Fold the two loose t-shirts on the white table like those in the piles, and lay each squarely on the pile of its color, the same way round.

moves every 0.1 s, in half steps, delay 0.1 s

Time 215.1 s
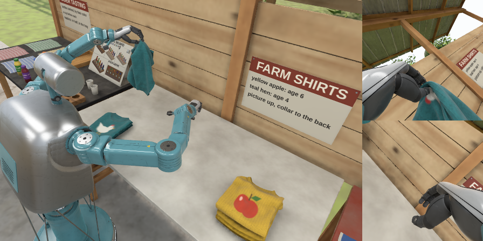C537 R527689518521588542540453579036t515522624i521572625m504573625e493657408 L451614575580557519444582487000t517458622i521442625m504444624e336646575

B498439501
B499436500
B499436500
B498438500
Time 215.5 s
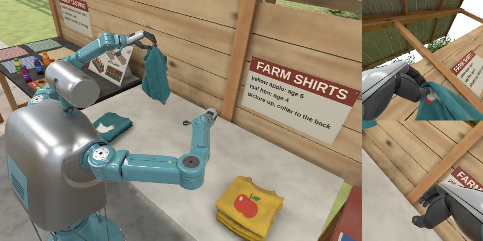C537 R546689499521588542540453579036t515522624i521572625m504573625e512657390 L470614557580557519444582487000t517458622i521442625m504444624e355646557

B498443501
B498451501
B499460500
B499470500
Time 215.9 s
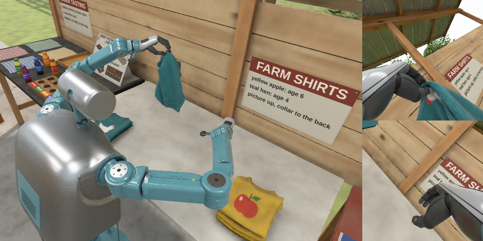C537 R563689482521588542539453579036t515522624i521572625m504573625e531657373 L487614540580558519444582487000t517458622i521442625m504444624e373646539

B500482500
B500493500
hold
hold
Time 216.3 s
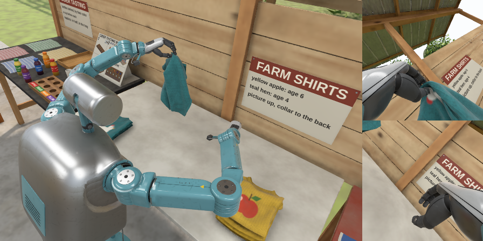C537 R568689478521588542539453579036t515522624i521572625m504573625e537657367 L492614535580558519444582487000t517458622i521442625m504444624e380646533

hold
hold
hold
hold
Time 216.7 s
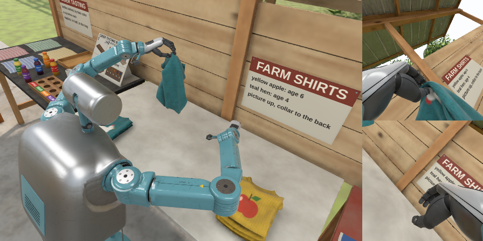C537 R568689478521588542539453579036t515522624i521572625m504573625e537657367 L492614536580558519444582487000t517458622i521442625m504444624e379646533

hold
hold
hold
hold
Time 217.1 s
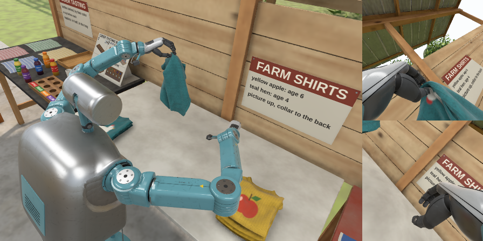C537 R568689478521588542539453579036t515522624i521572625m504573625e537657367 L492614536580558519444582487000t517458622i521442625m504444624e379646533

hold
hold
hold
hold
